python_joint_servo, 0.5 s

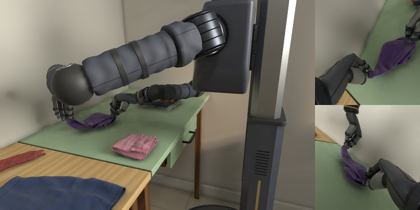R joints 26 21 -67 112 -33 -68 70, 511 6 848, 57 9 -82, 81 13 58, 0, tips 15 37 125, 22 52 126, 4 52 126, -13 47 122, -27 49 109. L joints 68 44 -76 86 75 -50 -2, 616 168 875, 0 0 -100, -74 68 0, 0, tips 15 -48 121, 23 -59 127, 3 -53 125, -12 -49 122, -28 -50 109. Torso joints 684. Base. Camera -70 824 1201, 39 -87 -31, -92 -39 -4
right.servo_j([0.446, 0.374, -1.172, 1.960, -0.579, -1.192, 1.221])
right.gripper.move(0.000)
right.move_thumb(0.015, 0.037, 0.125)
right.move_index(0.022, 0.052, 0.126)
right.move_middle(0.004, 0.052, 0.126)
right.move_ring(-0.013, 0.047, 0.122)
right.move_little(-0.027, 0.049, 0.109)
left.servo_j([1.181, 0.763, -1.333, 1.509, 1.315, -0.874, -0.028])
left.gripper.move(0.000)
left.move_thumb(0.015, -0.048, 0.121)
left.move_index(0.023, -0.059, 0.127)
left.move_middle(0.003, -0.053, 0.125)
left.move_ring(-0.012, -0.049, 0.122)
left.move_little(-0.028, -0.050, 0.109)
torso.move(0.684)
base.move(0.000, 0.000, 0.000)

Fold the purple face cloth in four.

right.servo_j([0.542, 0.398, -1.137, 2.044, -0.283, -1.267, 1.069])
right.move_thumb(0.022, 0.084, 0.098)
right.move_index(0.018, 0.025, 0.113)
right.move_middle(0.005, 0.039, 0.118)
right.move_little(-0.028, 0.050, 0.109)
left.servo_j([1.181, 0.763, -1.333, 1.509, 1.315, -0.874, -0.029])
left.move_thumb(0.021, -0.078, 0.102)
left.move_index(0.020, -0.032, 0.114)
left.move_middle(0.005, -0.043, 0.119)
left.move_ring(-0.012, -0.050, 0.122)
left.move_little(-0.028, -0.051, 0.109)
